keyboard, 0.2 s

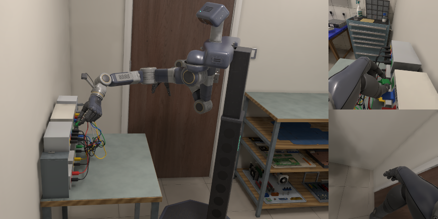R 34 700 2129, 0 100 0, -95 0 30, 96, tips 15 -12 123, 21 106 124, 4 106 125, -13 107 122, -28 104 102. L -333 613 1371, -58 74 -33, -50 0 87, 5, tips 16 -34 124, 15 -61 125, 6 -45 62, -10 -43 56, -22 -42 51. Base. Camera 834, 3 36 93, 100 -8 0

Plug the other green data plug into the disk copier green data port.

L> a2 x5
